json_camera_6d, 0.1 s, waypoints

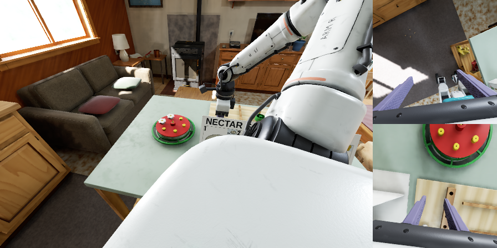R 143 21 651, -1 77 64, 21 -63 75, 52. L -431 126 33, 0 77 64, 47 -57 68, 128. Base. Head -62 40. Camera 526, 0 -77 -64
{"right": {"position": [0.143, 0.021, 0.651], "rotation": [-0.977, -0.143, 0.157, 0.212, -0.626, 0.751], "gripper": 0.052}, "left": {"position": [-0.431, 0.126, 0.033], "rotation": [-0.883, -0.301, 0.360, 0.469, -0.568, 0.676], "gripper": 0.128}, "base": [0.000, 0.000, 0.000], "head": [-1.082, 0.697]}

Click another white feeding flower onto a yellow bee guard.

{"right": {"position": [0.194, 0.033, 0.637], "rotation": [-0.976, -0.142, 0.166, 0.219, -0.632, 0.743], "gripper": 0.052}, "left": {"position": [-0.431, 0.126, 0.032], "rotation": [-0.883, -0.302, 0.359, 0.469, -0.567, 0.677], "gripper": 0.128}, "base": [0.000, 0.000, 0.000], "head": [-1.081, 0.697]}
